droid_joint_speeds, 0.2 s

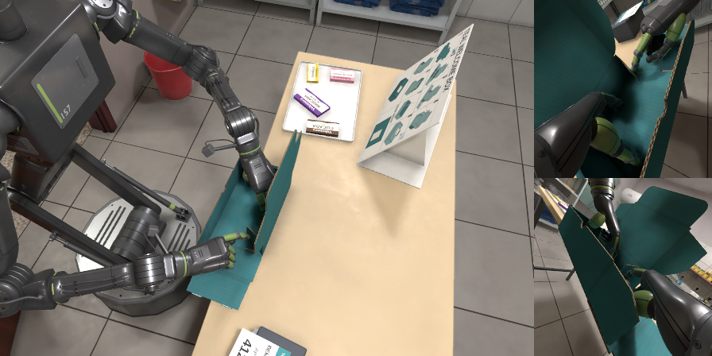R joints 12 38 -30 99 62 -28 -27, 501 -147 801, 36 30 -88, 66 58 47, 0, tips 33 78 95, 29 112 119, 5 40 64, -10 37 59, -22 38 55. L joints 42 23 -54 91 42 -62 8, 518 32 816, 2 -1 -100, -73 68 -2, 93, tips 15 7 125, 24 -101 125, 6 -101 125, -10 -40 66, -22 -39 60. Torso joints 427. Base. Camera 706 -499 1759, -16 53 -83, 96 29 0

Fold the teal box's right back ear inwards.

[-0.26, -0.82, 0.42, 0.16, -1.66, -0.37, 0.98, 1.00, 0.000, 0.000, 0.000, -0.003, -0.009, 0.005, 0.000, 0.000, 0.000, 0.000, 0.000, 0.000, 0.000, 0.000, 0.000, 0.00, 0.00, 0.00, 0.00, 0.00, 0.00, 0.00, 0.03, 0.000, 0.000, 0.000, 0.000, 0.000, 0.000, 0.000, 0.000, 0.000, 0.000, 0.000, 0.000, 0.000, 0.000, 0.000, -0.001, 0.000, 0.000, 0.00]
